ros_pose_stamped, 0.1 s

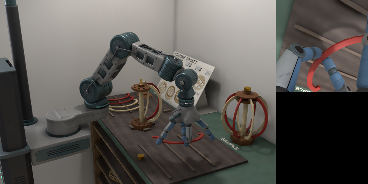R 450 -375 105, 3 0 -100, 41 91 1, 9, tips 0 -14 157, 110 0 149, 0 15 158, -109 0 149. Base. Camera -287 -1317 753, 45 82 -35, 87 -49 -2
pose: {position: {x: 0.4499, y: -0.3750, z: 0.1052}, orientation: {x: 0.212, y: 0.977, z: 0.001, w: 0.013}}
gripper: {position: 0.0091}
thumb: {thumb_x: 0.0000, thumb_y: -0.0135, thumb_z: 0.1574}
index: {index_x: 0.1100, index_y: 0.0000, index_z: 0.1495}
middle: {middle_x: 0.0000, middle_y: 0.0146, middle_z: 0.1579}
ring: {ring_x: -0.1094, ring_y: 0.0000, ring_z: 0.1491}
base: {forward: 0.0000, left: 0.0000, turn_left: 0.000}

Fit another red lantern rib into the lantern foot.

pose: {position: {x: 0.4412, y: -0.3705, z: 0.1131}, orientation: {x: 0.418, y: 0.908, z: 0.006, w: 0.027}}
gripper: {position: 0.0000}
thumb: {thumb_x: 0.0000, thumb_y: -0.0093, thumb_z: 0.1556}
index: {index_x: 0.1120, index_y: 0.0000, index_z: 0.1475}
middle: {middle_x: 0.0000, middle_y: 0.0077, middle_z: 0.1548}
ring: {ring_x: -0.1093, ring_y: 0.0000, ring_z: 0.1492}
